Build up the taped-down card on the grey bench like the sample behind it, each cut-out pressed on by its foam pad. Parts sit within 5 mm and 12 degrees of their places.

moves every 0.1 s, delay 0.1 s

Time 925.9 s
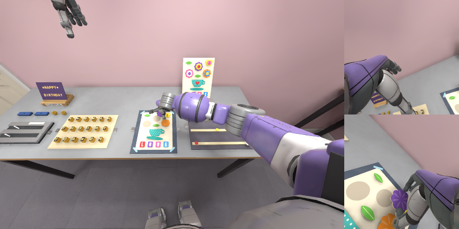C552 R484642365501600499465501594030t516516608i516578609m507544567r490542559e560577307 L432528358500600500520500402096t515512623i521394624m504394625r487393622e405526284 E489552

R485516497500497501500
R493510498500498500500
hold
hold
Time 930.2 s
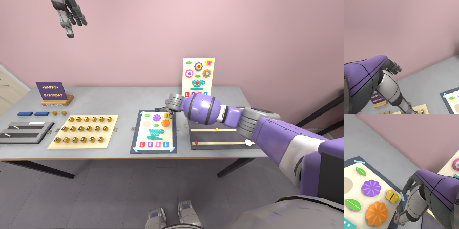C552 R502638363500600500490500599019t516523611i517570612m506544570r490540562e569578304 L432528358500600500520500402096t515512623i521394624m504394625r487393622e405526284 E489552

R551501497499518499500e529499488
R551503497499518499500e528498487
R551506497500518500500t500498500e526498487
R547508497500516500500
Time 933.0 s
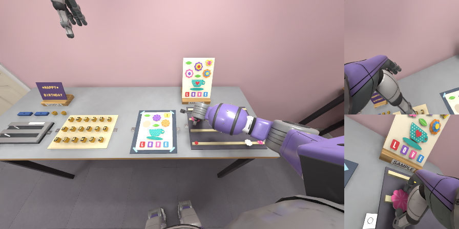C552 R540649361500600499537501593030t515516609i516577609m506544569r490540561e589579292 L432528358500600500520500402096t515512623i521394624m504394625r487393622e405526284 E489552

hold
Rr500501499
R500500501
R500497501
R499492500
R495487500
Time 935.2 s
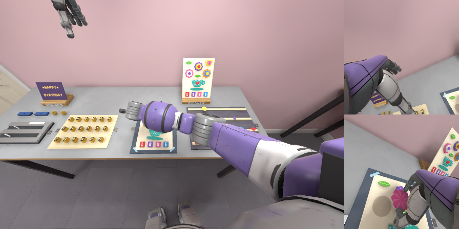C552 R470642354500600499537501593029t516516608i516578609m506544567r490542559e531581301 L432529358500600500520500402096t515512623i521394624m504394625r487393622e405526284 E489552

R485515499e478491498
R493511500e488496498
Re496498499
hold
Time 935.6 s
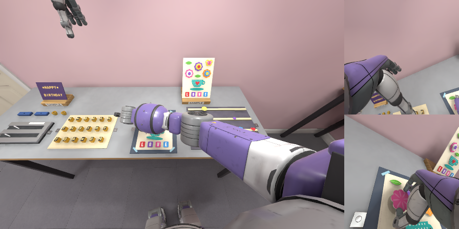C552 R464647353500600499537500593029t516516608i516578609m506544567r490542559e521577300 L432528358500600500520500402096t515512623i521394624m504394625r487393622e405526284 E489552

hold
R500508499e499500500
R500514499501499500500e497499500
R501513500
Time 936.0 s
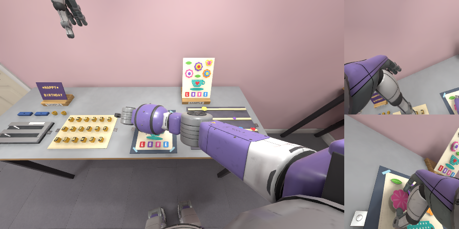C552 R464649353500600499537501593029t516516608i516578609m506544567r490542559e521577300 L432529358500600500520500402096t515512623i521394624m504394625r487393622e405526284 E489552

R501508500
R501507500
R500506500
R500506499t501502500
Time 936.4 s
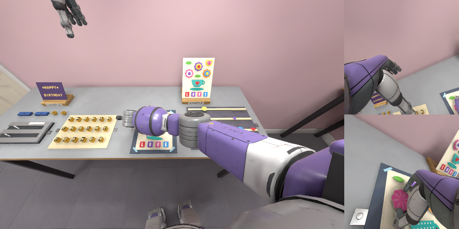C552 R464651353500600501536499593030t515516608i516577609m506544567r490542559e519577299 L432528358500600500520500402096t515512623i521394624m504394625r487393622e404526284 E489552

hold
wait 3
Rt500501500i500499500
Rt500499501i500500501
Rt499498502i499501502
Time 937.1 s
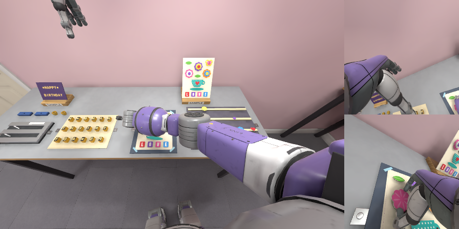C552 R464652353500600501536499593030t515516607i516578608m506544567r490542559e519578299 L432529358500600500520500402096t515512623i521394624m504394625r487393622e404526284 E489552

Rt499497504i499502504
Rt499498504i499503505
Rt500498504i500503505
Rt500497504i500504505
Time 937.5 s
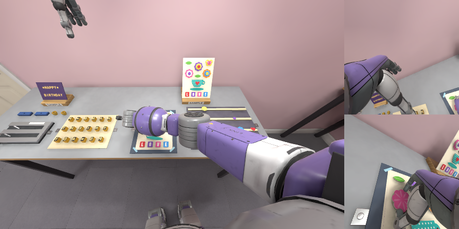C552 R464651354500600501536499593031t514515610i515579611m506544567r490542559e519578299 L432528358500600500520500402096t515512623i521394624m504394625r487393622e404526284 E489552

Rt500496503
Rt500495503i500505504
R501506499t500494503
R501495499t500494503i500507503
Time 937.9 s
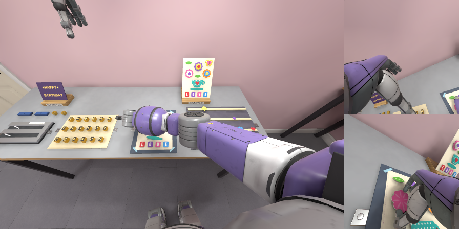C552 R464651354500600501536499593031t514515612i515578613m506544567r490542559e519577299 L432529358500600500520500402096t515512623i521394624m504394625r487393622e404526284 E489552

R501485499t500494503
R501485501t500498500i499504501
Rt501501499i500499499m500500504r500499503
Ri500498498m500500505r500499505
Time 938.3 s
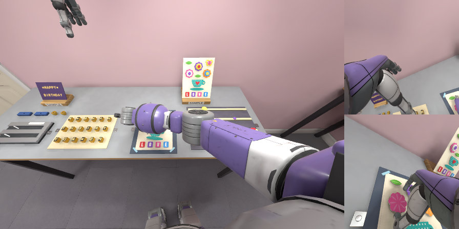C552 R464646353500600500536500593040t514510614i515585616m506544567r490542559e522577301 L432528358500600500520500402096t515512623i521394624m504394625r487393622e404526283 E489552

R500500500t501501499i500498498m500500506r500499505
R501499500t501502496i500497496m500500504r500500504
R506493499t501507493i501492493
R512487499500499500500t500505498i500497499
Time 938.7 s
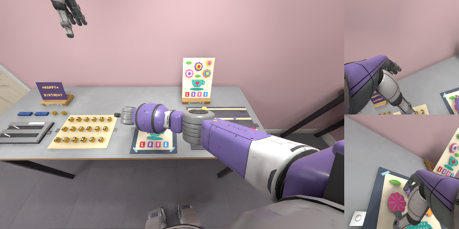C552 R464646353500600500536500593036t515512613i515582614m506544573r490540565e522577301 L432528358500600500520500402096t515512623i521394624m504394625r487393622e405526284 E489552

R521485498500498500500t500503500i500497500r500500499
R531486497499497500500t500500498i500500498r500499500e541499513
R542489497499497500500t501501497i501498496e551498512
R550491497499497500500i501498497r500500501e557498508
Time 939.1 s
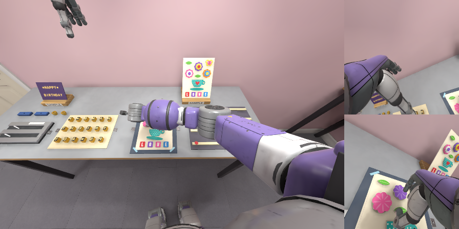C552 R475639352500600500533500594029t516517608i516577609m506544574r490540565e535577306 L432528358500600500520500402096t515512623i521394624m504394625r487393622e405526284 E489552

R554495495499497500500t501503499i501496499e560499503
R556496495500496500500t500502499i500498499e560496499
R555499495500496499500t500505499i500495499m500500498r500500498e557494495
R554499496500496499500t500502500i500500501m500500501r499500500e554492491
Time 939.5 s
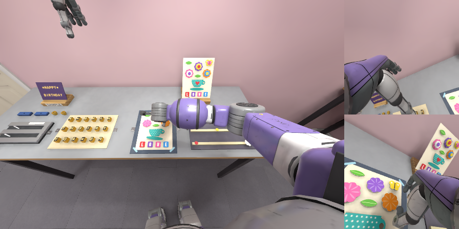C552 R497637350500600501528499596024t516519606i517574607m506544574r490540566e560576307 L432528358500600500520500402096t515512623i521394624m504394625r487393622e404526284 E489552

R554501496499497500500t500502500i500497500m500500499r500500499e552490488
R555500496499497500500t500499501i500500501m500500501r500500501e552487485
R554501495499496500500t500500499i500497500e549485483
R556501495500496500500t501500500i500501500m500500501e548482480
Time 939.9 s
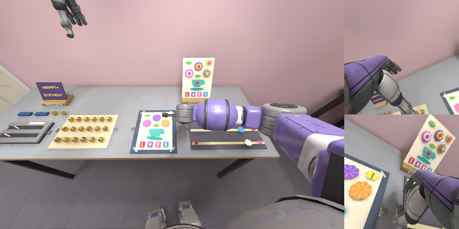C552 R520637348500600500523500597021t516521607i517571608m506544573r490540565e582571303 L432528358500600500520500402096t515512623i521394624m504394625r487393622e405526284 E489552

R554500496500496500500t500501500
R555500496500497500500
R554501495499497500500
R555500496500497500500
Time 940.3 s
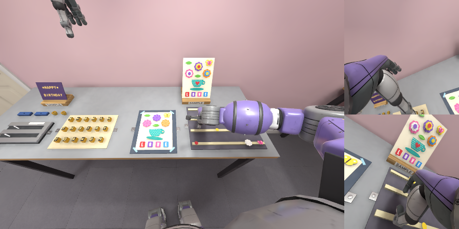C552 R544637347500600500518500598021t517522606i517572607m506544574r490540566e602564293 L432528358500600500520500402096t515512623i521394624m504394625r487393622e405526284 E489552

R554500496500496500500
R554500496500496500500
R554500495500496500500
R554500496500497500500
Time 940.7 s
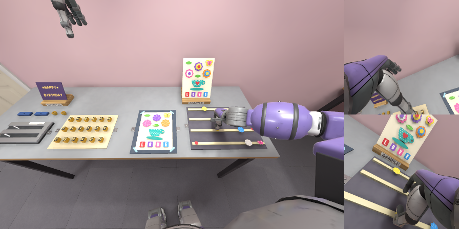C552 R566637345500600500512500599021t516522607i517572607m506544574r490540566e615553281 L432528358500600500520500402096t515512623i521394624m504394625r487393622e404526284 E489552

R556501496500497500500
R555501496500496500500
R554501495500496500500
R554502495500497500500
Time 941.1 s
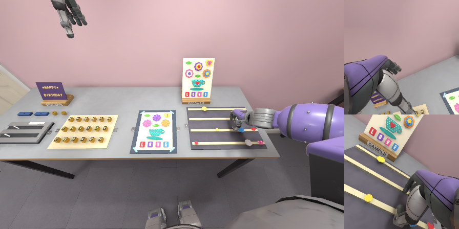C552 R589637343500600500507500600021t516522607i517572607m506544574r490540566e622544271 L432528358500600500520500402096t515512623i521394624m504394625r487393622e405526284 E489552

R555505495500497500500
R553507496500496500500
R546509497500497500500
R537511497500498500500
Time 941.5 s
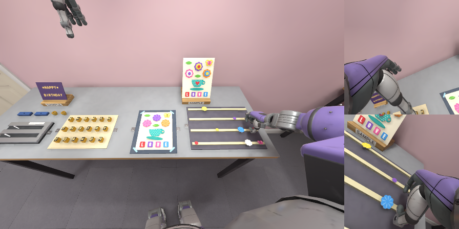C552 R612639341500600500502500600021t516522607i517572607m506544574r490540566e625539266 L432528358500600500520500402096t515512623i521394624m504394625r487393622e405526284 E489552

R525512498500498500500
R517511499
R509507500500499499500
hold
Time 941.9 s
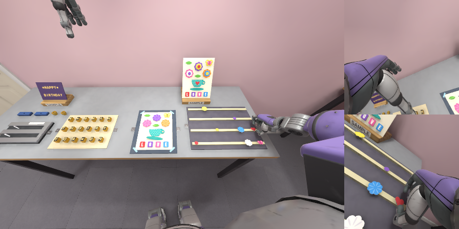C552 R622644340500600500500500600021t516522607i517572607m506544574r490540566e625540266 L432528358500600500520500402096t515512623i521394624m504394625r487393622e405526284 E489552

hold
hold
R500508501
R501514501
R501514501
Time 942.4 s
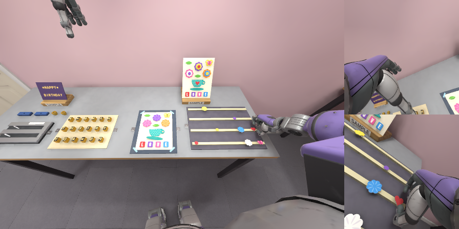C552 R622645341500600500499500600021t516522607i517572607m506544574r490540566e624542267 L432528358500600500520500402096t515512623i521394624m504394625r487393622e405526284 E489552

R500508500
R500504500
hold
hold
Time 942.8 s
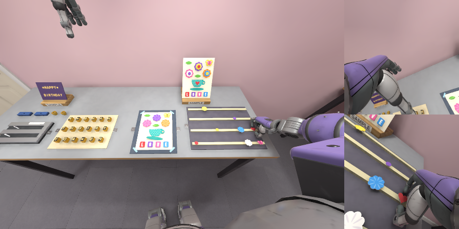C552 R622649341500600500499500600021t516522607i517572607m506544574r490540566e623545268 L432528358500600500520500402096t515512623i521394624m504394625r487393622e405526284 E489552

hold
Rt501506500i501495500
Rt501511500i501489501
Rt501511500i501488501
Ri501489500
